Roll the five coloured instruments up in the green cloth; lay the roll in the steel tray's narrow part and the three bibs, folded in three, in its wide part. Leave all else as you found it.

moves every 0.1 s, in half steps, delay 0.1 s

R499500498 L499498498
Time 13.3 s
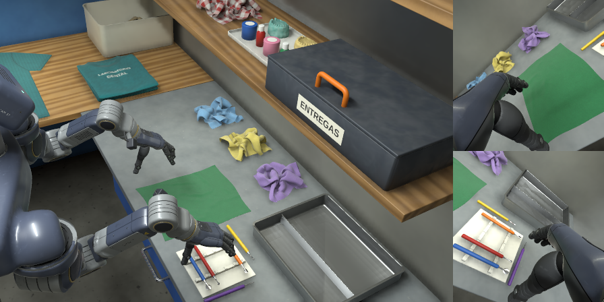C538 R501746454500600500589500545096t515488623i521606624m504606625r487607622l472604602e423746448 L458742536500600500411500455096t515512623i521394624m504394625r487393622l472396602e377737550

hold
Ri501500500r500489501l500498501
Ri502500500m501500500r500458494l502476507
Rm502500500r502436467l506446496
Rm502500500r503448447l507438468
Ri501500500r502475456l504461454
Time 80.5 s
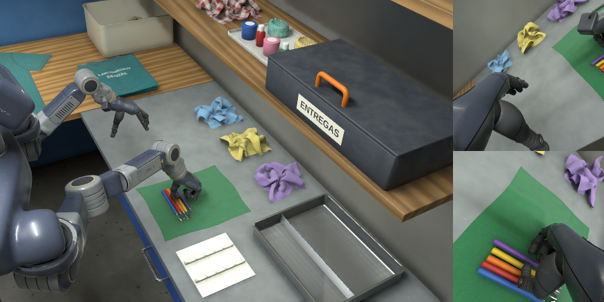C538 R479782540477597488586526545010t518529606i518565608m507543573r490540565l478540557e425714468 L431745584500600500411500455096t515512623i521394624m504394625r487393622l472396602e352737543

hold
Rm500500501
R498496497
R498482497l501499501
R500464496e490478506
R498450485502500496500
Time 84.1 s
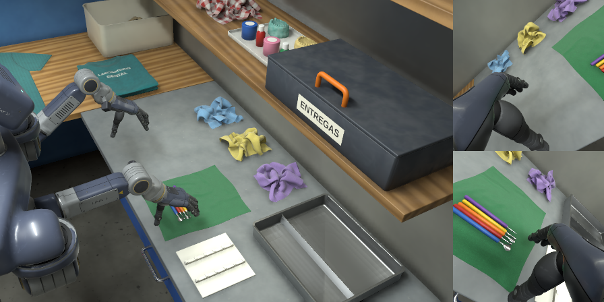C538 R476766506500600500585500553096t515491624i521600626m504605625r488605622l472601604e386720454 L431745584500600500411500455096t515511623i521396625m504395625r488395622l472397603e352737543

R499500494502500499500t499513500i500493499m500488500r500489500l500491504 L513504471502502499500t500487500i500513500m500512500r500512500
R497502495t499513500i500492499m500488500r500488500l500491502 L518506464501504497500t500488500i500511500m500512500r500512500l501505503
R497502495502498499500t500514500i500490500m500488500r500488500l500488501 L518510459t500487500i500512500m500512500r500512500l501512503
R497502495t500515500i500489500m500488500r500488500l500488500 L516512460502502499500t500486500i500512500m500512500r500512500l500517503
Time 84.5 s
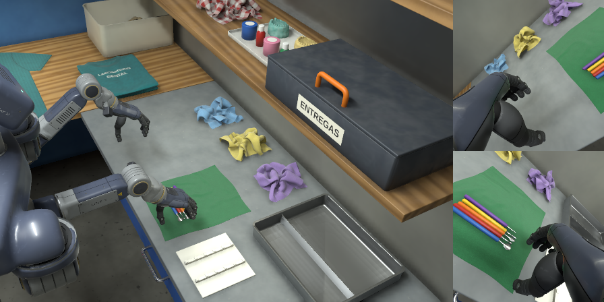C538 R476767506500600501585499553064t515510624i521589625m504589625r488589622l472587609e386721453 L434746577501600500410501457068t515495624i521412625m504411625r488411622l472405607e353740542

R497504495t500512500i500488500m500488500r500488500l500489500 L517514462502504499500t500487500i500511500m500512500r500512500l500512501
R497504495501500497500i500488500m500488500r500488500l500495500 L517514462t500490500i500512500m500512500r500512500l500506499
R496504493t500501500i500489500m500493500r500493500l500495500 L515516463500502500500t500491500i500505500m500510500r500505500l500506499e503514489
R496504493t500502500i500494500m500495500r500495500l500496500 L515518463t500498500i500506500m500505500r500505500l500503500e502514487
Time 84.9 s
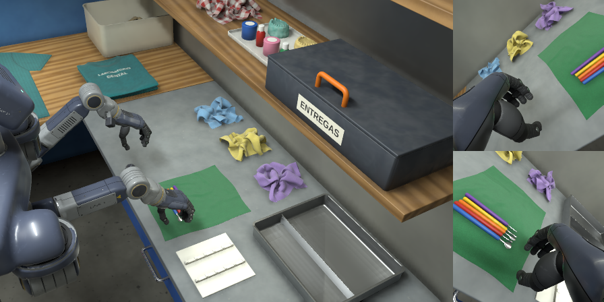C538 R475768505502600501585498553035t515523624i521574626m504574626r488574622l472576609e385722452 L438750569501600501409502458039t515480624i521427626m504426625r488426622l473421610e355744538

R499506494500498500500t501504499i500498499m500498499r500497500 L516520465501502497500t500498500m500503500r500503500l500503500
R499506494t501500500i500499500m500498500r500498500 L517522466i500502500l500504500
R499508494t500504499i500496499m500498499r500499500 L516524468500502500500t500490498i500505499m500503499
R497508495502500499500t500499500i501500500m500499500r500499500 L513524467t500499500i500501500m500501500
